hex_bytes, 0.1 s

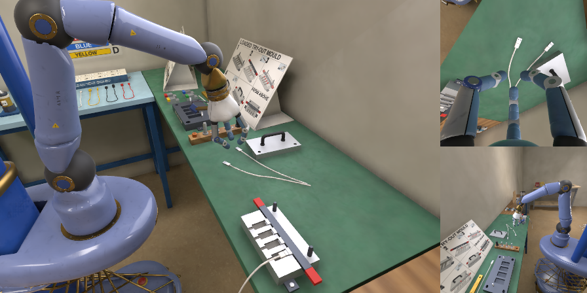R 19 415 662, 22 97 6, 75 -21 63, 28, tips 0 -22 147, 19 11 146, -19 11 146. Base. Camera 532, -2 55 83, 100 4 0

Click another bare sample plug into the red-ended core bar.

87682B88C8A185A773CDD800800800800800800800800800800800800
